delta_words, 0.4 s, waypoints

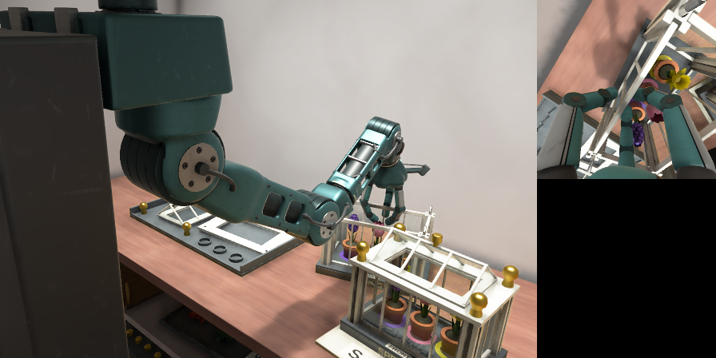R 294 452 1000, 5 100 4, -47 6 -88, 24, tips 0 -24 152, 16 9 152, -16 10 152. Base. Camera 573, 1 34 94, 100 -2 0

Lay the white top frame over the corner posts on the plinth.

R up 6 open 1t500503500i501501500m499500501 B500500500
